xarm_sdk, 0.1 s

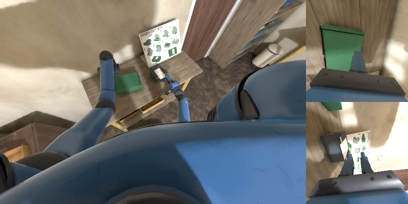R 560 -275 923, 97 23 3, -4 6 100, 24. L 689 120 954, 24 0 -97, 97 0 24, 0. Base. Head -16 67. Camera 86 -16 1635, 37 -11 -92, -28 -96 0
right.set_servo_cartesian([559.6, -274.8, 923.1, 88.5, 3.7, 103.4])
right.set_gripper_position(217)
left.set_servo_cartesian([689.0, 119.9, 954.4, 166.1, 0.1, 89.7])
left.set_gripper_position(0)
base.move(0.0, 0.0, 0.0)
head.move(-16.0, 67.1)

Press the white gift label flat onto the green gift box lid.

right.set_servo_cartesian([555.4, -272.8, 916.9, 89.4, 1.4, 104.9])
left.set_servo_cartesian([688.9, 120.1, 954.4, 166.1, 0.1, 89.7])
left.set_gripper_position(1)
base.move(0.0, -0.1, 0.0)
